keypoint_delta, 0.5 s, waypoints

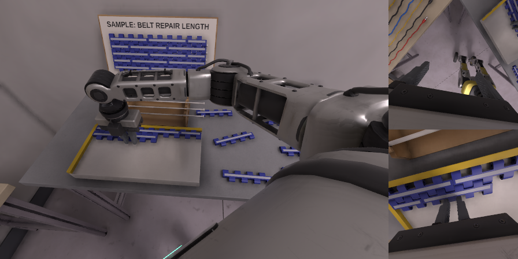R -212 434 308, 0 100 -1, 100 0 -8, 17. L -376 113 -38, 0 100 0, 85 0 53, 110. Base. Head -32 51. Camera 484, 0 78 63, 100 0 0

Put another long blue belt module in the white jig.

R500494500486501502515501500 L500500500 B500500500 E501500
